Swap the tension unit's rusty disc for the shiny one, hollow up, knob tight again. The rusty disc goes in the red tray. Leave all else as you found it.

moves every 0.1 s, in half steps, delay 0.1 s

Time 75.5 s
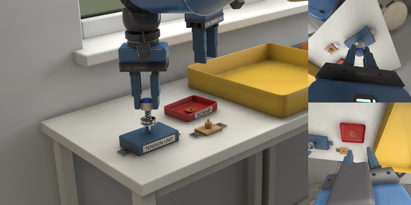C520 R525579542500600500555500584044e588528492 L490591499500600500403500523027e528512432

L500500500500608500500
L500502500500610500500
L500502500500610500500
L500502500500608500500
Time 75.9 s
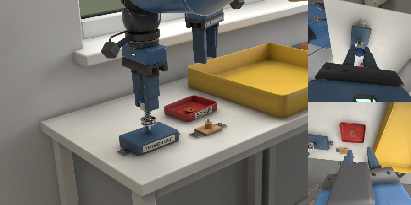C520 R525579542500600500555500584044e588528492 L490591499500600500451500587027e528512432

L500502500500608500500
L500502500500608500500
L500502500500608500500
L500502500500602500500
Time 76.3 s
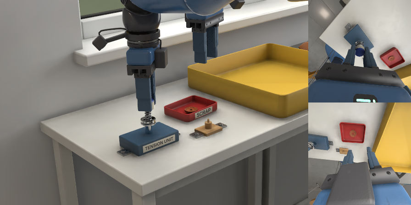C520 R525579542500600500555500584044e588528492 L490591499500600500531500595027e528512432

L500502500500562500500
L500502500500522500500
hold
hold
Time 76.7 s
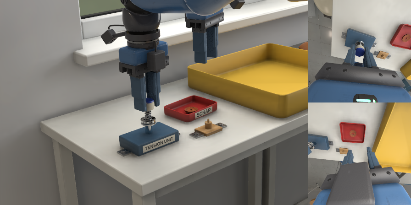C520 R525579542500600500555500584044e588528492 L490591499500600500572500570027e528512432

L500502500500498500510
hold
hold
hold
L500498500500492500500
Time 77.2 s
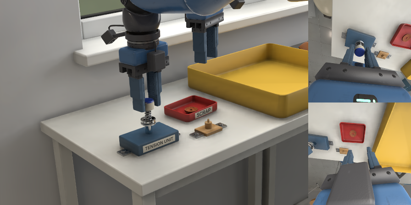C520 R525579542500600500555500584044e588528492 L490591499500600500572500569034e528512432

L500498500500454500500
L502498499500414500500
L502498499500396500500
L502500499500392500500
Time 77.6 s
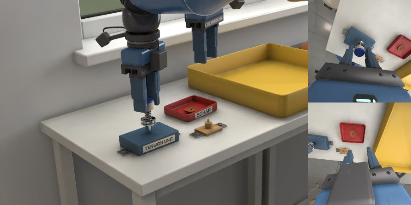C520 R525579542500600500555500584044e588528492 L490591500500600500545500590037e528512432

L500500500500390500500
L500500500500392500500
L500500500500392500500
L500500500500392500500
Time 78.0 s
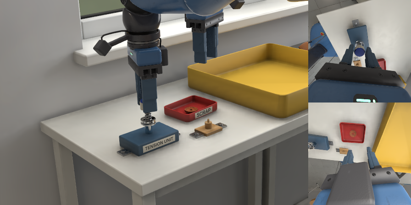C520 R525579542500600500555500584044e588528492 L490591499500600500474500597037e528512432

L500498500500392500500
L500498500500392500500
L500500500500392500500
L500500500500392500500
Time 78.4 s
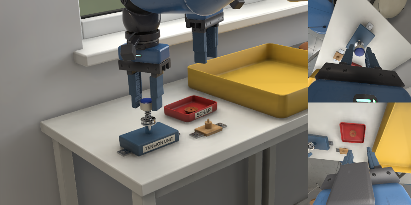C520 R525579542500600500555500584044e588528492 L490591500500600500412500547037e528512432

L502498499500390500500
L502498499500390500500
L500500500500392500500
L500500500500392500500
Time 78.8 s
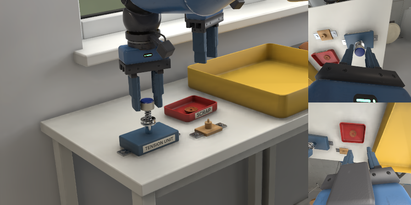C520 R525579542500600500555500584044e588528492 L491591499500600500409500458037e528512432

L500500500500392500500
L500500500500392500500
L500498500500392500500
L500498500502392499500
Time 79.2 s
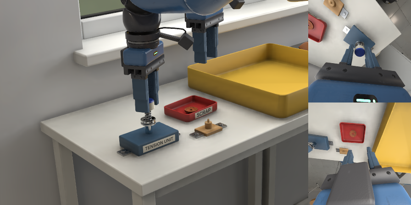C520 R525579542500600500555500584044e588528492 L490592500500600500469500405037e528512432

L500500500501392502500
L500500497500392500500
L502500499500392500500
L500500500500392500500
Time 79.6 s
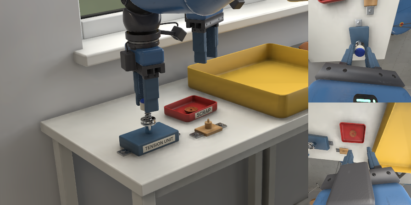C520 R525579542500600500555500584044e588528492 L490591499500600500549500413037e528512432

L500498500500392500500
L500498500500392500500
L500500500500392500500
L500500500500398500500
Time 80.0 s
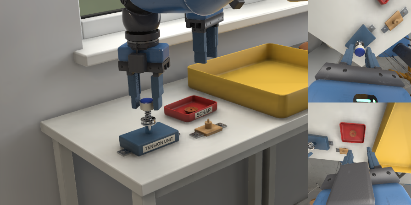C520 R525579542500600500555500584044e588528492 L490591499500600500597500476037e528512432

L500500500500436500500
hold
hold
hold
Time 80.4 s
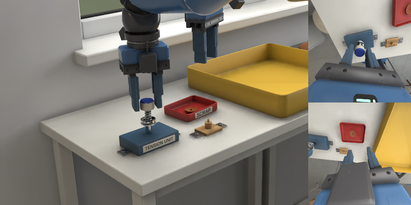C520 R525579542500600500555500584044e588528492 L490592500500600500597500524037e528512432

L502498499500500500463
hold
hold
L500500500
hold
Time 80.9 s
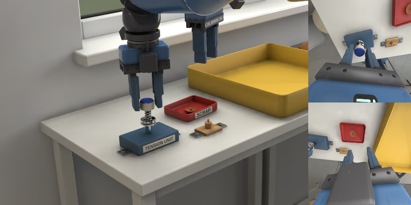C520 R525579542500600500555500584044e588528492 L490591499500600500597500524031e528512432

hold
L500500500500524500500
L500500500500568500500
L500500500500598500500
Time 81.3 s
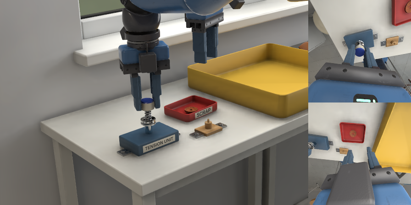C520 R525579542500600500555500584044e588528492 L490591499500600500598500517028e528512432

L500500500500606500500
L500500500500608500500
L500500500500608500500
L500500500500608500500
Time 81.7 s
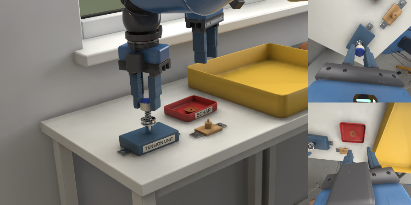C520 R525579542500600500555500584044e588528492 L490591499500600500588500452028e528512432

L500500500500608500500
L500500500500610500500
L500500500500610500500
L500500500500608500500
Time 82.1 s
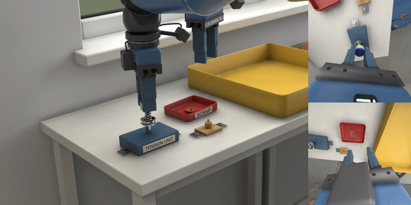C520 R525579542500600500555500584044e588528492 L490591499500600500514500401028e528512432

L500500500500608500500
L500500500500608500500
L500500500500608500500
L500500500500608500500
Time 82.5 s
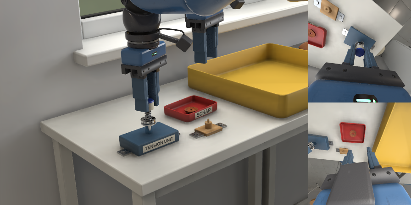C520 R525579542500600500555500584044e588528492 L490592499500600500437500422028e528512432

L500500500500608500500
L500500500500608500500
L500500500500608500500
L500500500500608500500
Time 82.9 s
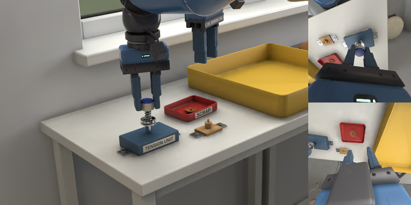C520 R525579542500600500555500584044e588528492 L490592499500600500400500493028e528512432

L500500500500610500500
L500500500500610500500
L500500500500608500500
L500500500500608500500
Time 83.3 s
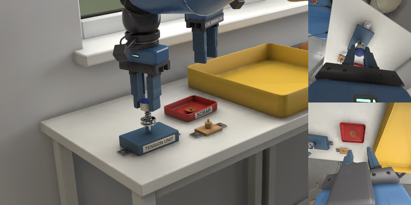C520 R525579542500600500555500584044e588528492 L490592499500600500427500569028e528512432

L500500500500608500500
L500500500500608500500
L500500500500608500500
L500500500500608500500
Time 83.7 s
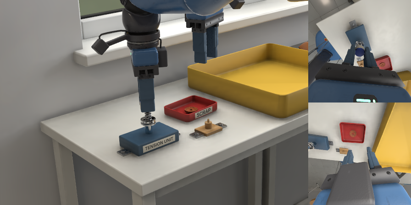C520 R525579542500600500555500584044e588528492 L490592499500600500500500600028e528512432

L500500500500608500500
L500500500501584502500
L500500500501540502500
L500500500500510500500
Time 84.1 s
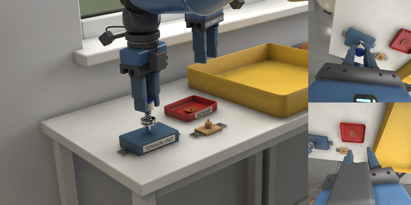C520 R525579542500600500555500584044e588528492 L490592499500600500569500573028e528512432

hold
hold
L500500500500500500510
L500500500500500500508
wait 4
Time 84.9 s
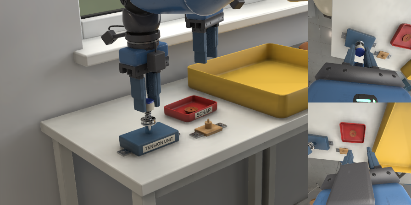C520 R525579542500600500555500584044e588528492 L490592499500600500572500570028e528512432

hold
hold
L500500500500476500500
L500500500500432500500
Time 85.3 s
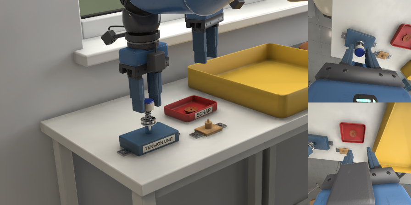C520 R525579542500600500555500584044e588528492 L490592499500600500570500571036e528512432

L502498499500402500500
L502498499500392500500
L502500499500392500500
L500500500500392500500
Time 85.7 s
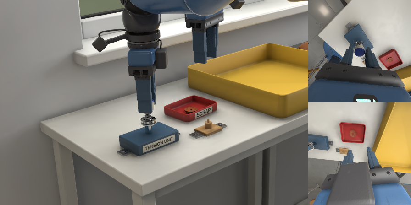C520 R525579542500600500555500584044e588528492 L490592499500600500505500600036e528512432

L500500500500392500500
L500498500500392500500
L500498500500390500500
L500500500500392500500
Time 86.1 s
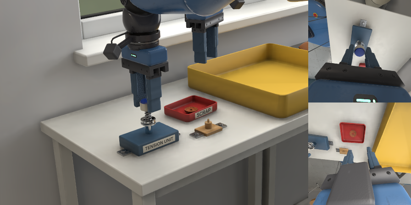C520 R525579542500600500555500584044e588528492 L490592499500600500430500572036e528512432

L500500500500392500500
L500500500500392500500
L500498500500392500500
L502498499500392500500
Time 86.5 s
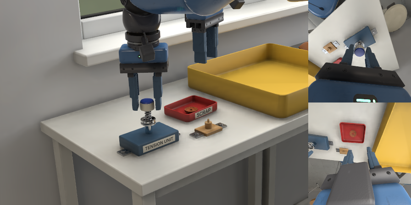C520 R525579542500600500555500584044e588528492 L490592499500600500400500498036e528512432

L502500499500392500500
L500500500500392500500
L500498500500392500500
L500500500500392500500
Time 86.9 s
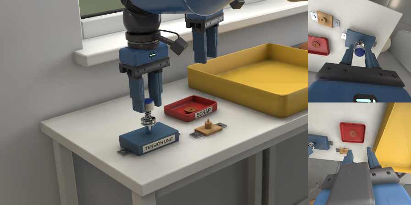C520 R525579542500600500555500584044e588528492 L490592500500600500433500425036e528512432

L500500500502390499500
L500498500502392499500
L500500497500392500500
L502500499500392500500
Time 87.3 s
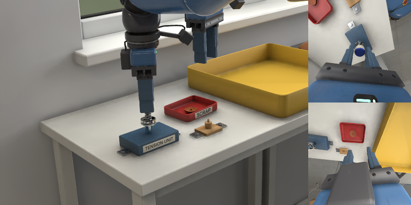C520 R525579542500600500555500584044e588528492 L490592499500600500510500400036e528512432

L500500500500392500500
L500498500500392500500
L500498500500392500500
L500500500500392500500
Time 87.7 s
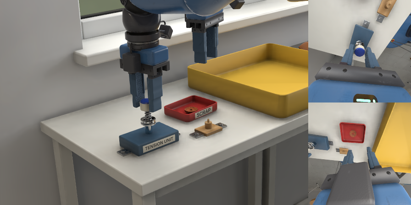C520 R525579542500600500555500584044e588528492 L490592499500600500580500439036e528512432

L500500500500392500500
L500500500500392500500
L500500500500416500500
L500498500500460500500
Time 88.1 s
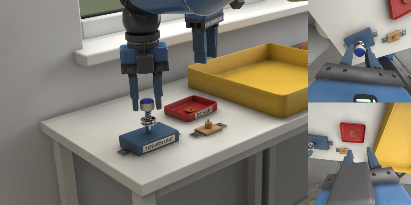C520 R525579542500600500555500584044e588528492 L490592499500600500599500515036e528512432

hold
L502500499
hold
L500500500500500500463
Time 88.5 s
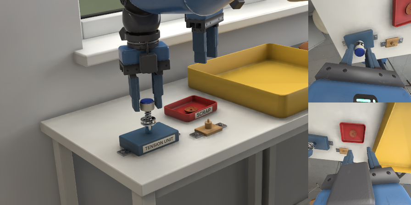C520 R525579542500600500555500584044e588528492 L490592499500600500597500524036e528512432

hold
hold
hold
hold
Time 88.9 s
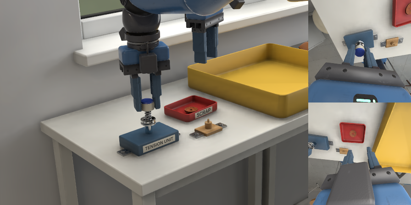C520 R525579542500600500555500584044e588528492 L490592499500600500597500525028e528512432

hold
L502498499500524500500
L502498499500568500500
L500498500500598500500
L500498500501608502500
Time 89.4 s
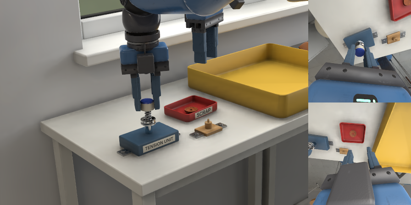C520 R525579542500600500555500584044e588528492 L490592499500600500599500510028e528512432

L500498500501610502500
L500498500500608500500
L500500500500608500500
L500500500500608500500
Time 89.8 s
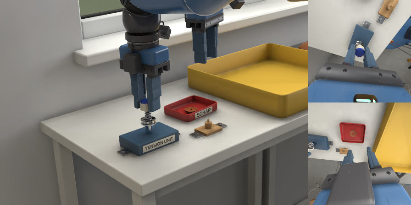C520 R525579542500600500555500584044e588528492 L490592499500600500569500428028e528512432

L500500500500608500500
L500500500500608500500
L500500500500610500500
L500500500500608500500
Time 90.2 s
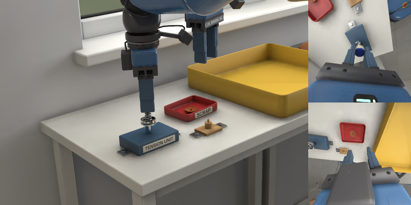C520 R525579542500600500555500584044e588528492 L491592499500600500494500400028e528512432

L500500500500608500500
L500500500500608500500
L500500500500610500500
L500500500500608500500
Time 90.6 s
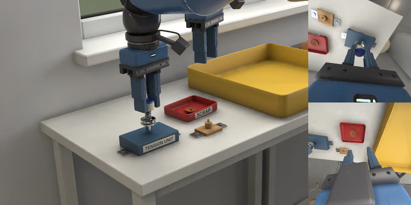C520 R525579542500600500555500584044e588528492 L490592499500600500423500437028e528512432

L500500500500608500500
L500500500500608500500
L500500500500608500500
L500500500500608500500
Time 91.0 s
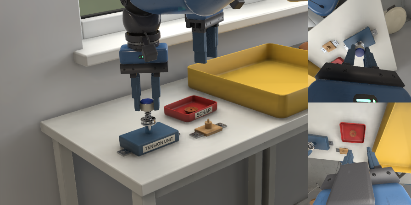C520 R525579542500600500555500584044e588528492 L490592499500600500401500514028e528512432

L501500502500610500500
L501500502500608500500
L501500502500608500500
L500500500500608500500
